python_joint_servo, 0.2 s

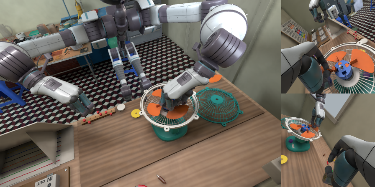R joints 147 68 -94 99 111 -58 -14, 776 -321 1060, 12 12 -98, 70 69 17, 4, tips 25 41 133, 27 76 135, 9 54 93. L joints 139 27 -93 69 129 -69 -51, 865 -3 1010, 2 -6 -100, -1 100 -6, 0, tips 24 -47 132, 28 -67 135, 9 -55 79. Torso joints 271. Base. Camera 1143 -180 1454, -67 14 -73, 34 93 -13
right.servo_j([2.562, 1.185, -1.636, 1.732, 1.931, -1.006, -0.242])
right.gripper.move(0.004)
right.move_thumb(0.025, 0.041, 0.133)
right.move_index(0.027, 0.076, 0.135)
right.move_middle(0.009, 0.054, 0.093)
left.servo_j([2.425, 0.469, -1.626, 1.206, 2.257, -1.196, -0.895])
left.gripper.move(0.000)
left.move_thumb(0.024, -0.047, 0.132)
left.move_index(0.028, -0.067, 0.135)
left.move_middle(0.009, -0.055, 0.079)
torso.move(0.271)
base.move(0.000, 0.000, 0.000)

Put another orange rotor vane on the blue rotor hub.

right.move_thumb(0.025, 0.040, 0.133)
left.servo_j([2.420, 0.482, -1.628, 1.234, 2.241, -1.165, -0.887])
left.move_thumb(0.025, -0.056, 0.128)
left.move_index(0.030, -0.059, 0.130)
